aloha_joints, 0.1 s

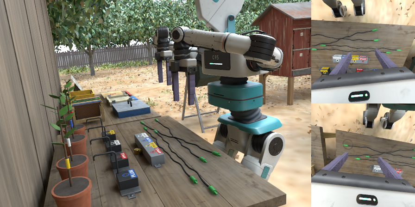R joints 125 52 -96 122 -62 96 -104, 342 -199 1063, 3 -1 -100, 10 100 0, 117. L joints 103 39 -83 103 -78 102 -109, 439 160 1035, 4 0 -100, -8 100 0, 94. Torso joints 337. Base. Camera 944 1036 1266, -39 -89 -23, -91 42 -9
[1.804, 0.675, -1.441, 1.801, -1.361, 1.780, -1.906, 0.73, 2.181, 0.905, -1.680, 2.137, -1.088, 1.678, -1.808, 0.92, 0.337, 0.000, 0.000, 0.000]

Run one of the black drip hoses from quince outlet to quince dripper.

[1.786, 0.770, -1.461, 1.823, -1.449, 1.753, -1.876, 0.42, 2.152, 0.913, -1.722, 2.139, -1.202, 1.633, -1.696, 0.60, 0.337, 0.000, 0.000, 0.000]
